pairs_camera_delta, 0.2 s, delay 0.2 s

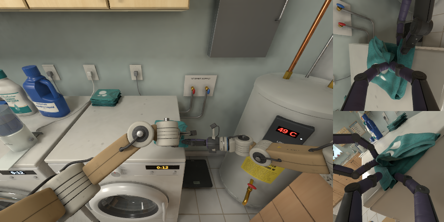R 91 142 623, -92 2 38, 38 8 92, 25, tips 0 -21 146, 0 21 146. L 42 109 606, 17 19 97, 10 97 -21, 0, tips 0 10 144, 0 -6 144. Base. Head -3 36. Camera 493, 0 -81 -59

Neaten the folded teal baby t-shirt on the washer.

R: position x=+3 y=+1 z=-3 rotation rx=-5.5 ry=+0.8 rz=+1.9 grip=+1 index index_x=+0 index_y=+0 index_z=+0 | L: position x=+0 y=+0 z=+0 thumb thumb_x=+0 thumb_y=-16 thumb_z=-8 index index_x=+0 index_y=+22 index_z=-12 | base forward=+0 left=+0 turn_left=+0.0
